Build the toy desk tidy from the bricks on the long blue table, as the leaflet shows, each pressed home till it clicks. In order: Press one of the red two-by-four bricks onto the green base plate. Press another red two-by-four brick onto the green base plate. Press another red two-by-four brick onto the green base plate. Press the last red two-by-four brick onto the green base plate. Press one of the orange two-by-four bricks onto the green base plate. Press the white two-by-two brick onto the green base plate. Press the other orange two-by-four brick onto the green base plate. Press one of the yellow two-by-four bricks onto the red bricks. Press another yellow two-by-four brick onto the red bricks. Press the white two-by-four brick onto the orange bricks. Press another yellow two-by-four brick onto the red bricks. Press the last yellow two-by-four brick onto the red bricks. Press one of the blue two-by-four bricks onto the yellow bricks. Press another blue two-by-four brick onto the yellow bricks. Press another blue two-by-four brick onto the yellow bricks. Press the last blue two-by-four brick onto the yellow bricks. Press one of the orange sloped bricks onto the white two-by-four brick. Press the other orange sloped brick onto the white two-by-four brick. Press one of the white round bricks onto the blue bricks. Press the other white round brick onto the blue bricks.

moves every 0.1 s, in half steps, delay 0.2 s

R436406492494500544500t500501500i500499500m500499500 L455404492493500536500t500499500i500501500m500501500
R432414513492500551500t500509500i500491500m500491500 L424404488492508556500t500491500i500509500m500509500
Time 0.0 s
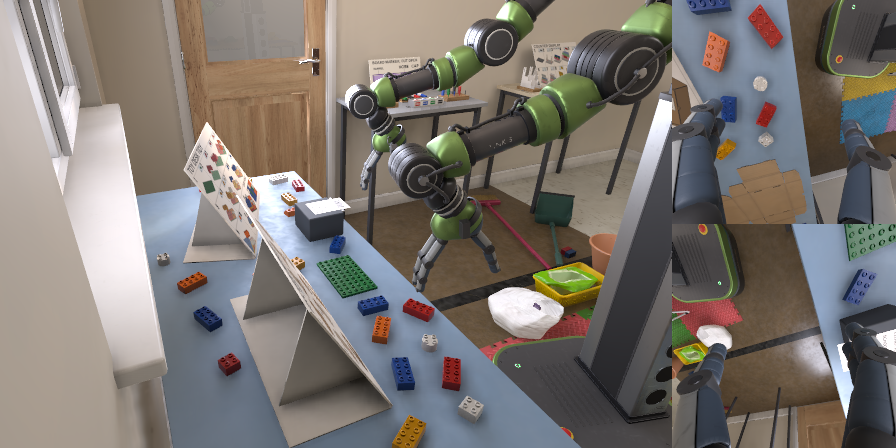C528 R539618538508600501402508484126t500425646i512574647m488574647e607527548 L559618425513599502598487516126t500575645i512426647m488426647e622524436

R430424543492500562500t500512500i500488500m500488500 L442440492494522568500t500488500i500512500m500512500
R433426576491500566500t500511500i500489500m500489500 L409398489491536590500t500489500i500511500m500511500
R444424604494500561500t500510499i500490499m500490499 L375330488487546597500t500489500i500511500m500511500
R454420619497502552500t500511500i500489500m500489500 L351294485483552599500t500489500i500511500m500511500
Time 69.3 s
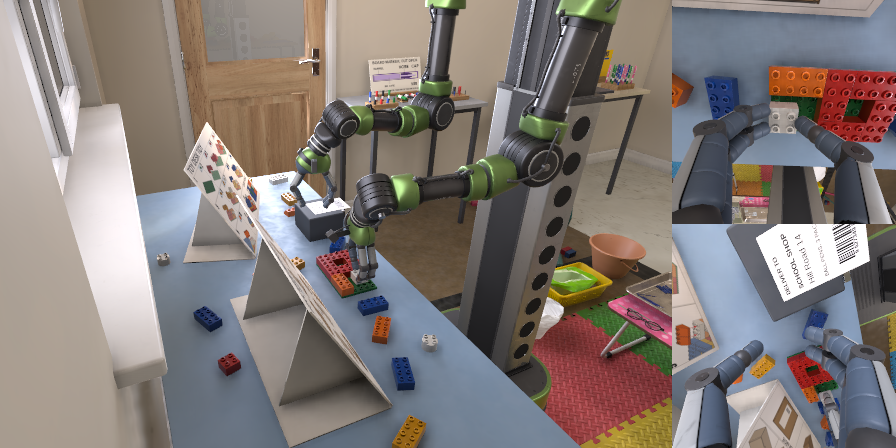C528 R487630528500600500599500511046t500468645i512531646m488531647e573581583 L517651475501600499462501592026t500520644i512477646m488478646e606580479

hold
L503500501
hold
hold
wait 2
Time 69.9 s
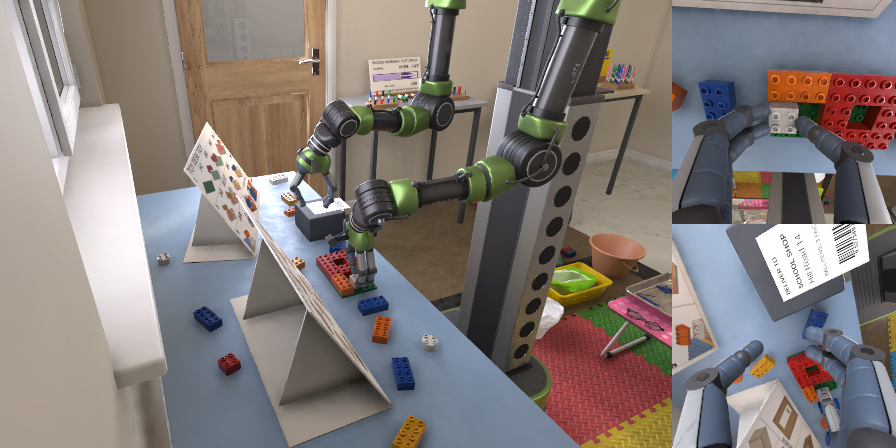C528 R487630528500600500599500511046t500468645i512531646m488531647e573581583 L516653474500600500462501592026t500520644i512477646m488478646e605580479

L502500499t500482493i500517494m500517494
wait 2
L499500496
L498502494499500503500
L496504495
L499506498
L500506500
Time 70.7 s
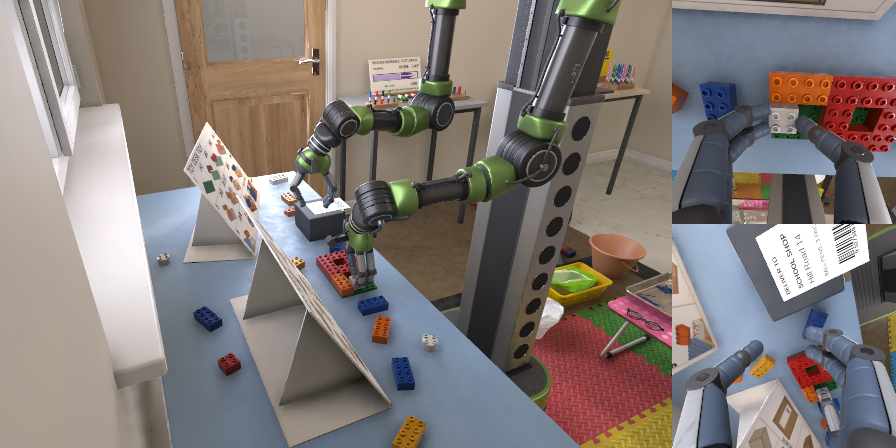C528 R487630528500600500599500511046t500468645i512531646m488531647e573581583 L516653474500600499462501592026t500520644i512477646m488478646e605580479

L502508499
L503512501
L503516501
L503520501
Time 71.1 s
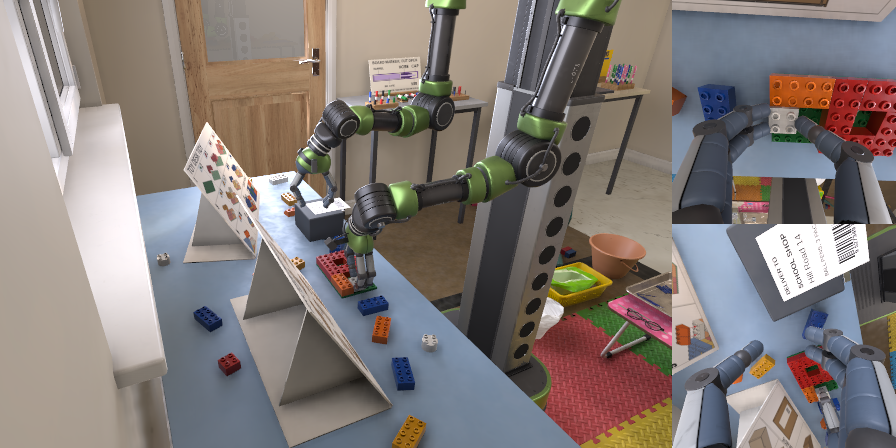C528 R487630528500600500599500511046t500468645i512531646m488531647e573581583 L516655473499600499462501592026t500520644i512477646m488478646e604579479

L503522501
L503518501
hold
Lt500481492i500516495m500516495
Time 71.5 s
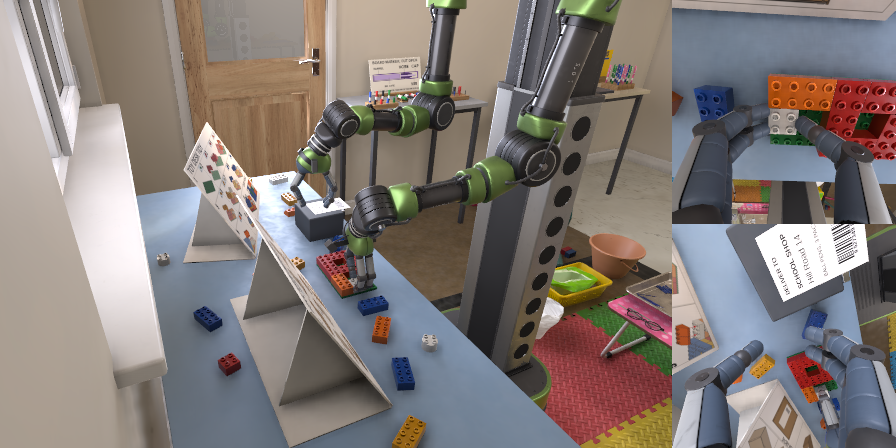C528 R488629528500600500599500511046t500468645i512531646m488531647e573581583 L516656473499600499461501592026t500520644i512477646m488478645e604579479

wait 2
R512498549 L504506501t500490497i500509498m500509498
R527498598 L504498501t500500501i500501500m500501500
R539500639 L504496501t500502500i500499500m500499500
R540498643498500501500 L503492501t500502500i500497500m500497500
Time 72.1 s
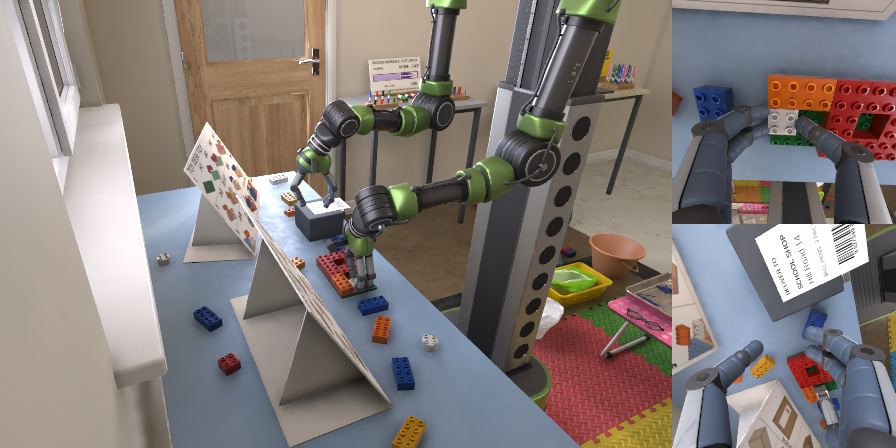C528 R488629529500600500599500511046t500468645i512531646m488531647e573581583 L516656473499600499461501592026t500520643i512477646m488478645e604579479

R530498602 L503474501t500503500i500497500m500497500
R518498553 L506454498501502502500t500499500i500500499m500500499
L521444482497522510500t500506500i500496500m500496500
L545448464491548518500t500507501m500495501
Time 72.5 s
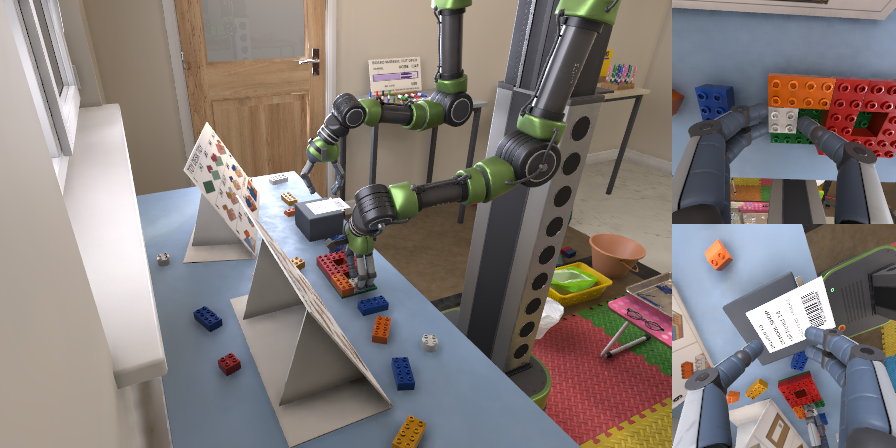C528 R494629551500600499599500511046t500468645i512531646m488531647e589579591 L516655474500600499462501592032t500523644i512474646m488475646e604580479

L571462442482574523500i500495501
L595476425476590523500t500504501
L606490415467598522500t500502501
L611496411462600517500m500499500
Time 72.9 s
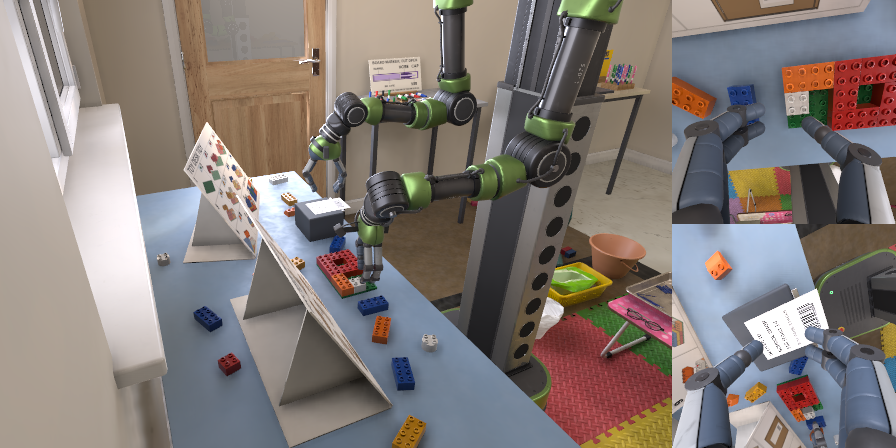C528 R494629553500600500599500511046t500468645i512531646m488531647e590579591 L521646468491599496482502598041t500529645i512471646m488471646e611580480

L611500409454598514500t500501500m500499500
L611502409450598509500t500501500
L611502409451596498500
L609500410454596484500
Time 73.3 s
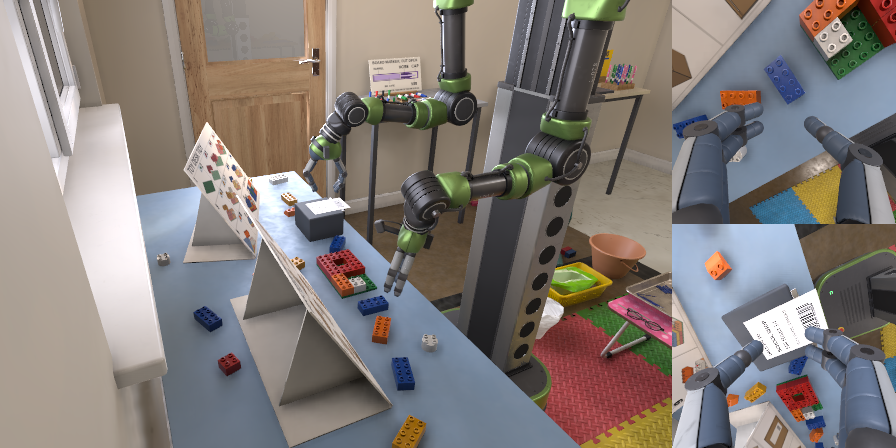C528 R494629553500600500599500511046t500468645i512531646m488531647e590579591 L539645454473595486536524590045t500531645i512469646m488470646e624581485

L608500408461594471500
L606500407467596460500
L605504405484598448500
L601506406501598441500
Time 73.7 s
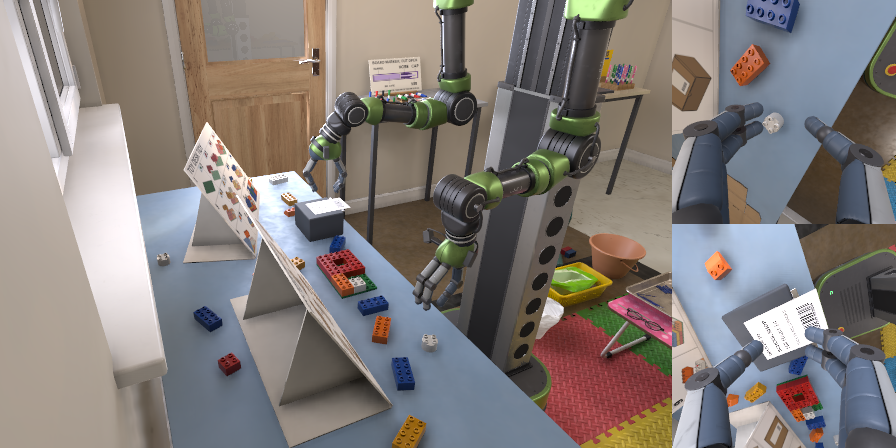C528 R494629553500600500599500511046t500468645i512531646m488531647e590579591 L556645438466592479578540549046t500532645i512469646m488469646e631580491

L587512415515586440500
L570516432522570448500
L543514458517544464500
hold
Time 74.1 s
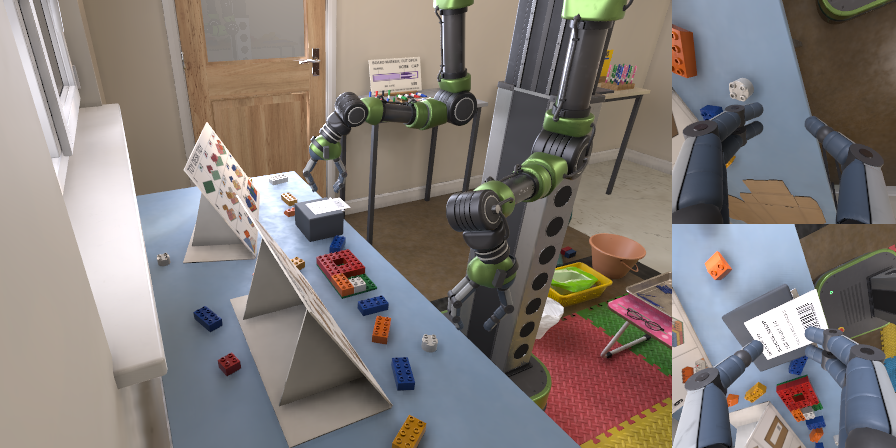C528 R494629553500600500599500511046t500468645i512531646m488531647e590579591 L574646423485599491599514496046t500532645i512469646m488469646e626580489

hold
hold
L502498499
L502498499500500500500
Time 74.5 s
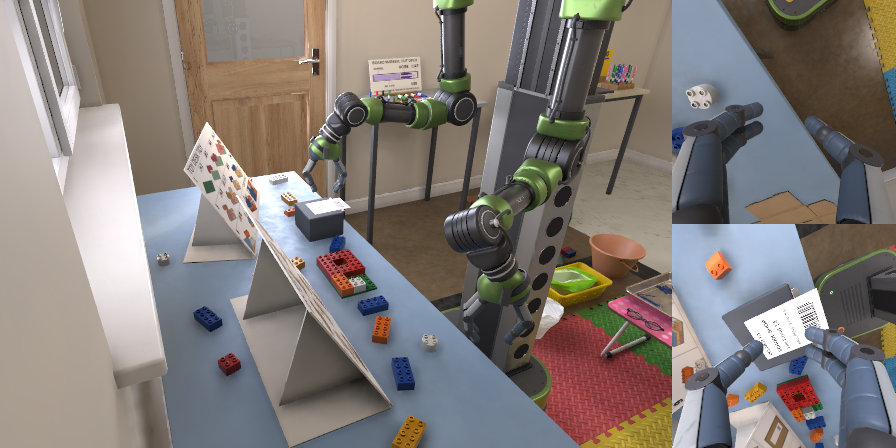C528 R494629553500600500599500511046t500468645i512531646m488531647e590579591 L579648418500600501598500478046t500532645i512469646m488469646e621581484

hold
hold
hold
hold
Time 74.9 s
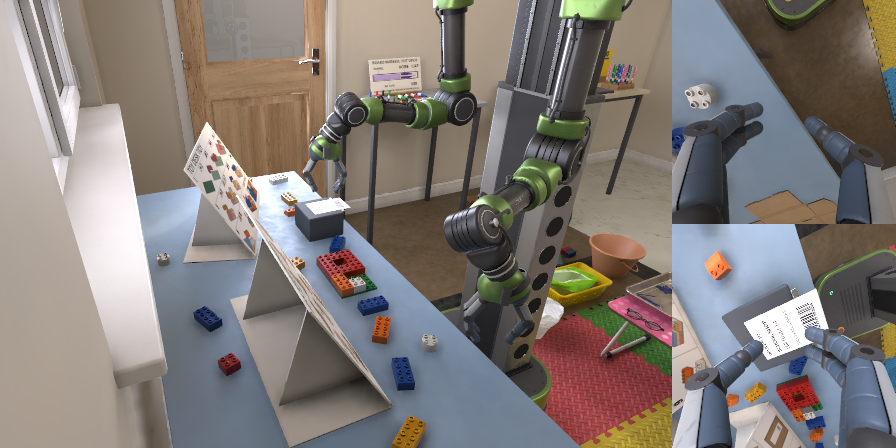C528 R494629553500600500599500511046t500468645i512531646m488531647e590579591 L579648418500600500598500478046t500532645i512469646m488469646e621581484

hold
R503498501
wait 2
B503498500
B510491500
B521482500
B531472500
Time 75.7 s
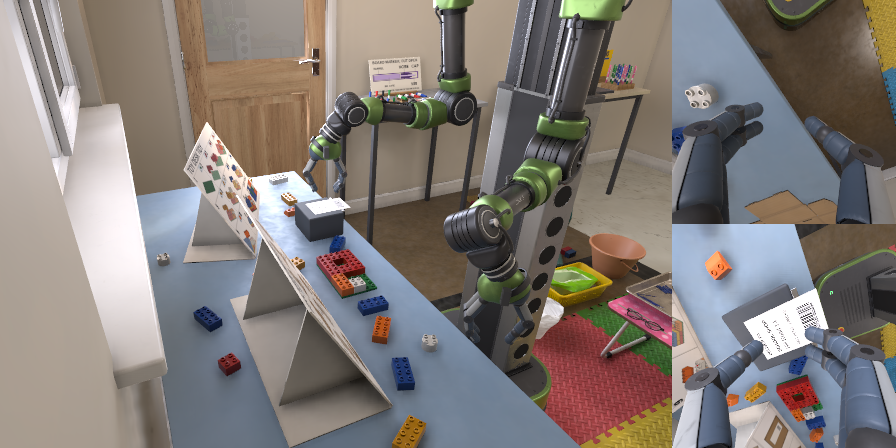C528 R494629553500600500599500511046t500468645i512531646m488531647e590579591 L579648418500600500598500478046t500532645i512469646m488469646e620581484

B540465500
B545460500
B548458500
B547458500
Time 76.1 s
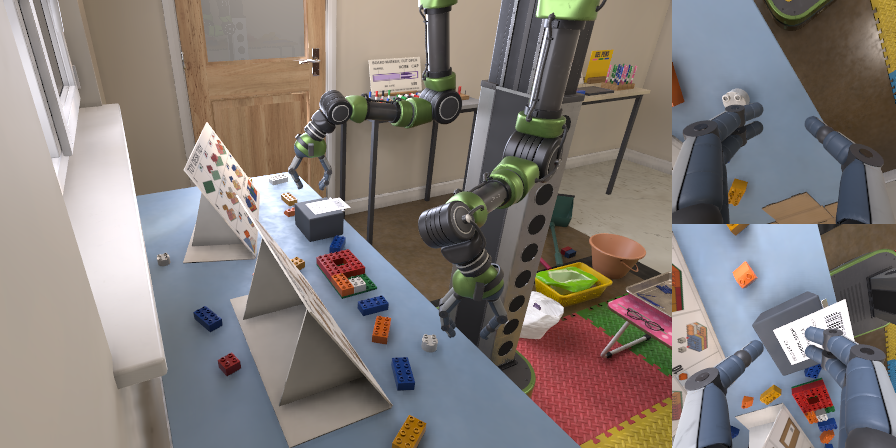C528 R480629557500600500599500511046t500468645i512531646m488531647e575579595 L565648422500600500598500478046t500532645i512469646m488469646e606581488

B544461500
L504500501 B538467500
B530474500
B520483500
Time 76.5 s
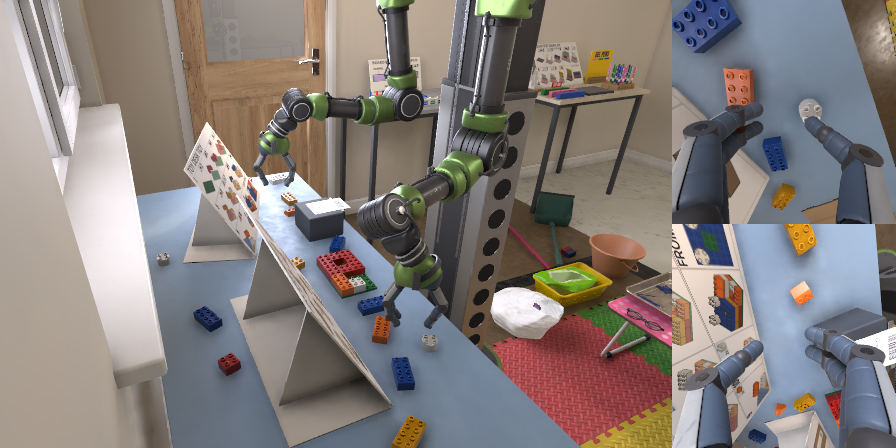C528 R454630564500600500599500511046t500468645i512531646m488531647e551579602 L539648429500600500598500478046t500532645i512469646m488469646e581581495

hold
hold
hold
hold
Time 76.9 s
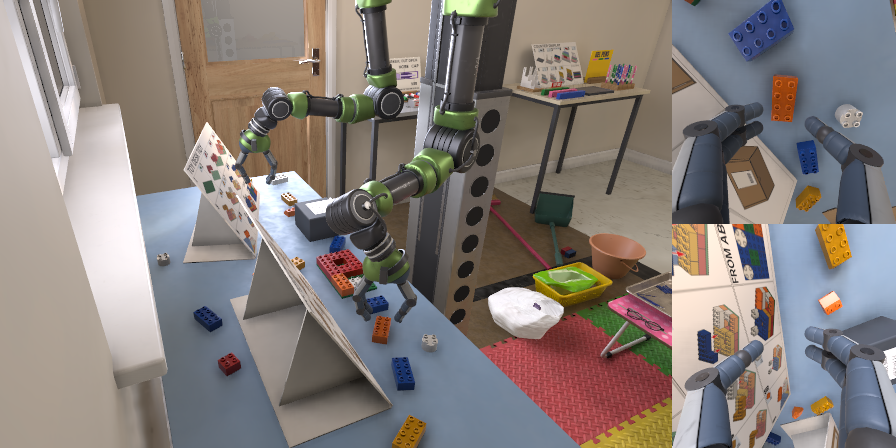C528 R442630568501600500599499511046t500468645i512531646m488531647e539579605 L527648433501600500598499478046t500532645i512469646m488469646e570581499

hold
hold
hold
hold
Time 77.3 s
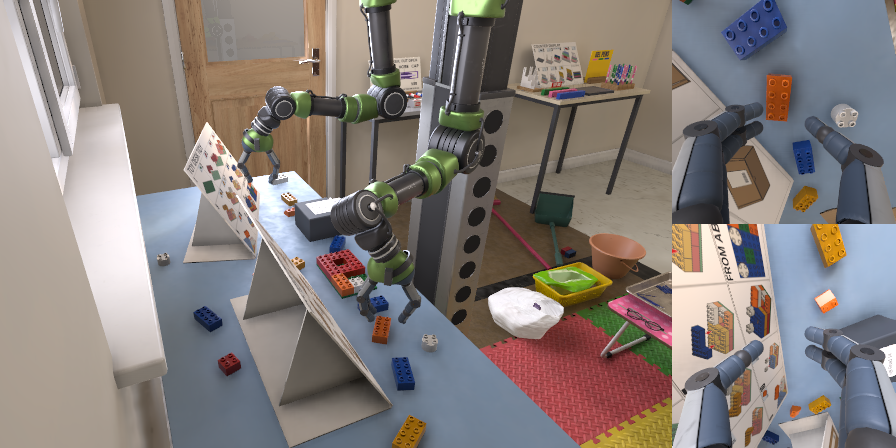C528 R444629567500600500599500511046t500468645i512531646m488531647e540579605 L529648432500600500598500478046t500532645i512469646m488469646e570581498

hold
hold
hold
hold
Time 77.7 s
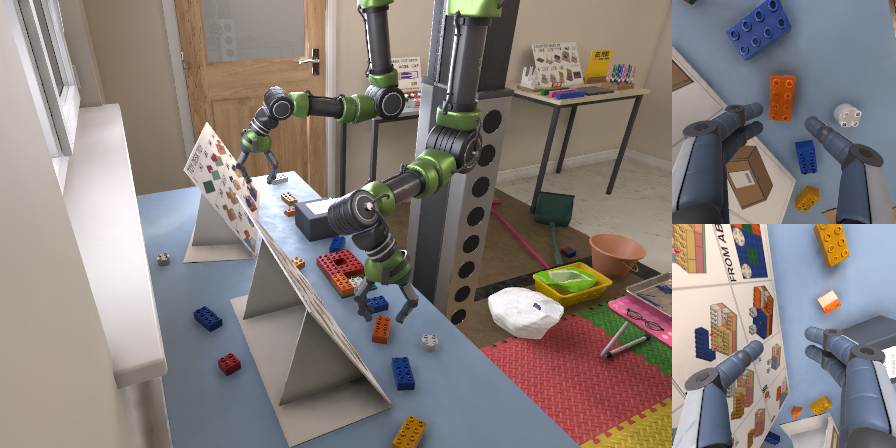C528 R443629567500600500599500511046t500468645i512531646m488531647e539579605 L528648432500600500598500478046t500532645i512469646m488469646e570581498

hold
L497520503t500498500i500501500m500501500
L492542503t500494499i500505499m500505499
L492554503t500498500i500501500m500501500
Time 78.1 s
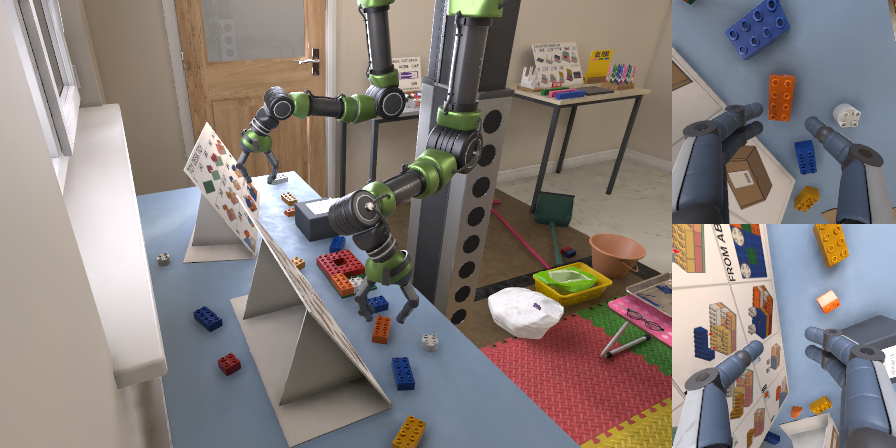C528 R444629567500600500599500511046t500468645i512531646m488531647e539579605 L528648432500600500598500478046t500532645i512469646m488469646e570581498

L496548501t500491498i500507499m500507499
L499530503t500500501i500501501m500501501
L501514502t500495499i500504500m500504500
Lt500503501i500498501m500498501
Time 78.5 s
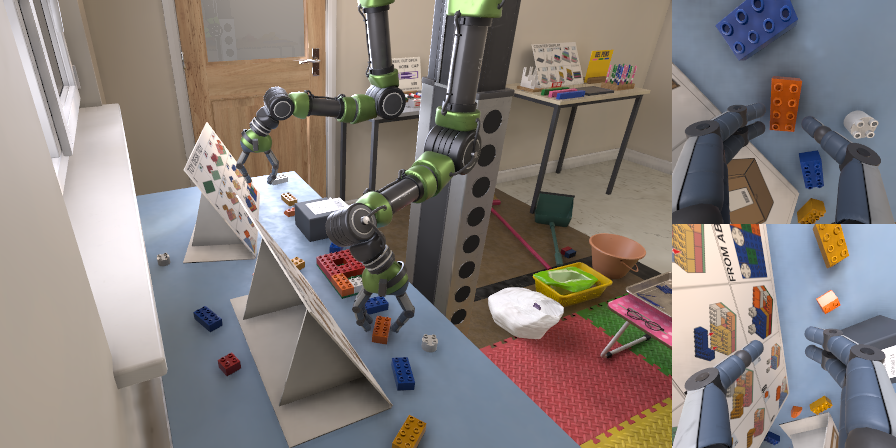C528 R444629567500600500599500511046t500468645i512531646m488531647e539579605 L527655432500600500598500478039t500528645i512472646m488472646e568581497

L503500501t500497500i500503500m500503500
Lt500497501i500504500m500504500
Li500505500m500505500
Lt500496500i500505500m500505500
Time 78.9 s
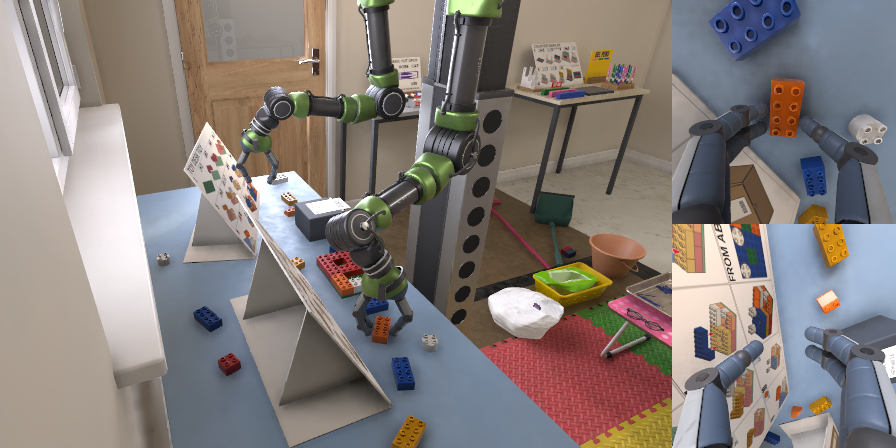C528 R444629567500600500599500511046t500468645i512531646m488531647e540579605 L527657432500600500598500478035t500526645i512474647m488474647e568581496

Lt500497499i500502499m500502499
Lt500488496i500508497m500508497
Lt500480492i500514495m500514495
Lt500478491i500517495m500517495
Li500517494m500517494
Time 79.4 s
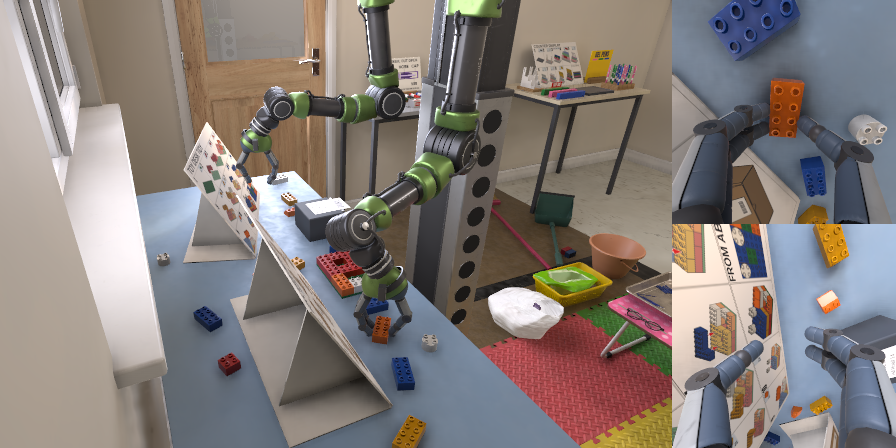C528 R444629567500600500599500511046t500468645i512531646m488531647e539579605 L527657432500600500598500478028t500523645i512478646m488478646e568581496

hold
Lm500518494
hold
hold
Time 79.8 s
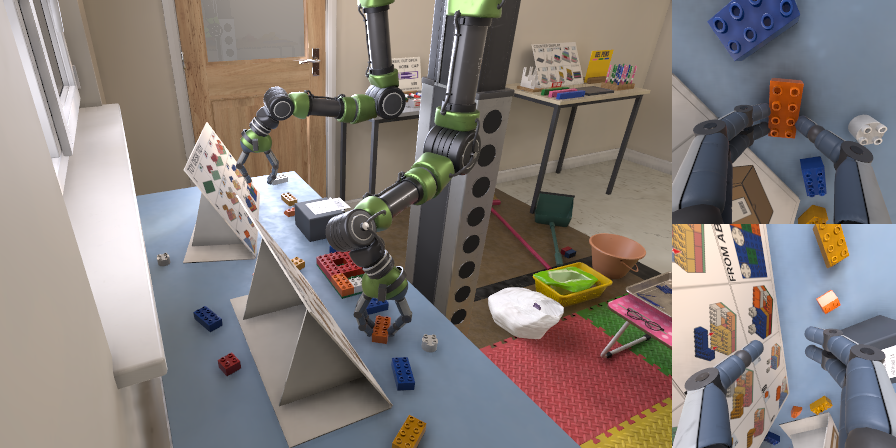C528 R444629567500600500599500511046t500468645i512531646m488531647e539579605 L527657432500600500598500478026t500521644i512478646m488478646e568581496

R493486534500510500500 L501486502
R484474571500520500500 L501472502500504500500
R482474614500530500500 L501460508500522500500
R486482638500536500500 L499454517500546500500
R490492656501540504500 L497454535500572500500
R492498661501542510500 L497458552500590500500
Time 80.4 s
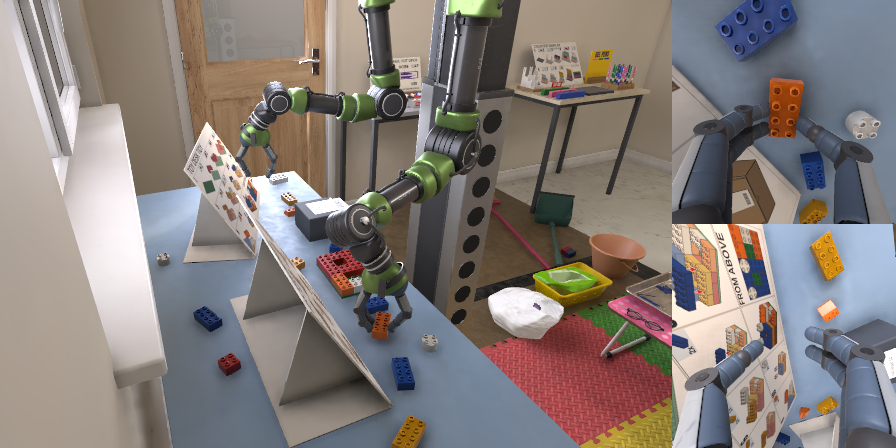C528 R441626576500600499600500502046t500468645i512531646m488531647e541579603 L527654433500600501597500475026t500521644i512478646m488478646e569581497

R487508661503542520500 L495466565500600500500
R479520655504542524500 L495474572500602500500
R459542641503542509500 L494482574500602500500
R438562627501542491500 L494488576500602500500
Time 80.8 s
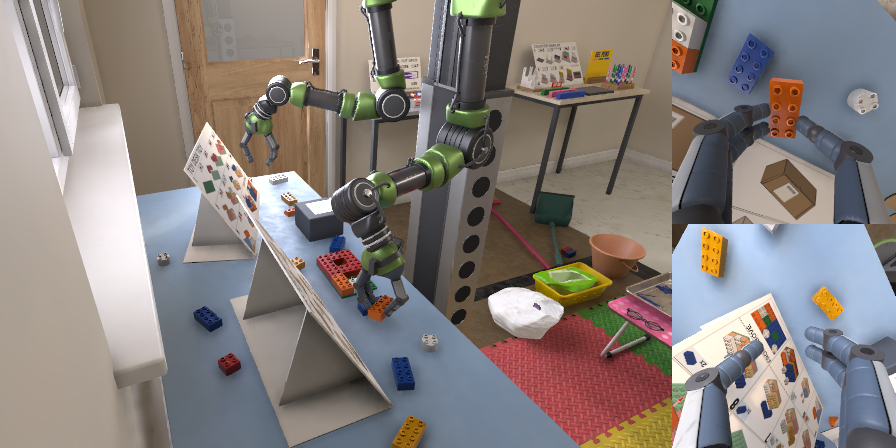C528 R439626603496600499598504478046t500468645i512531646m488531647e545578596 L526647440501600501575500434026t500521644i512478646m488478646e579580505

R414580606498542482500 L494494576502602499500
R403588586497540484500 L492496577502602499500
R407582561499536490500 L493498578503602501500
R423566541501528496500 L495500578503602501500
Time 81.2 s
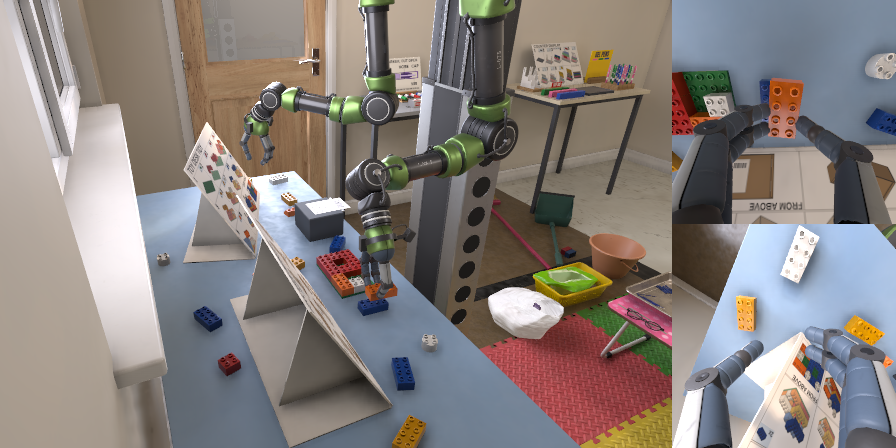C528 R430635624496600500589504456046t500468645i512531646m488531647e532580594 L525644453502600500524500403026t500521644i512478646m488478646e594576511

R452540521502518499500 L495502578504602501500
L494506576504600501500
L494510576505600502500
L495516573505598502500
